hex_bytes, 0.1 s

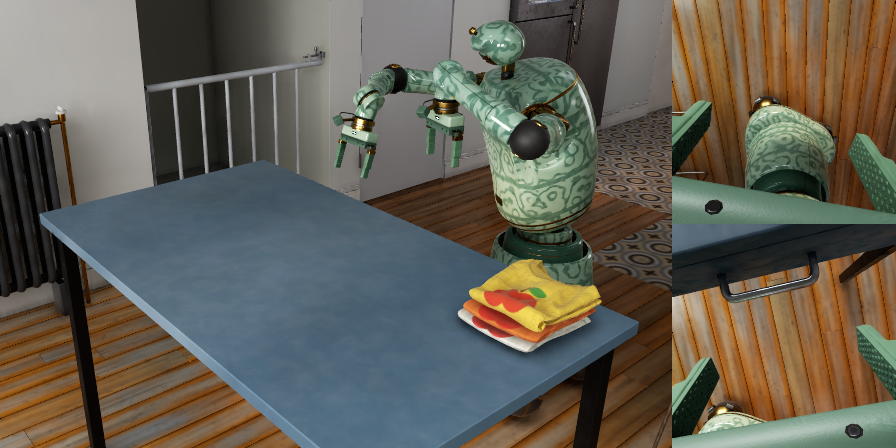R 48 723 2087, -24 95 -19, -64 -1 77, 110. L 285 610 1867, -1 100 0, -42 0 91, 110. Base. Camera 1553, 0 40 92, 100 0 0

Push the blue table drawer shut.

79381D7408067C1801000800800800800800800000800800800
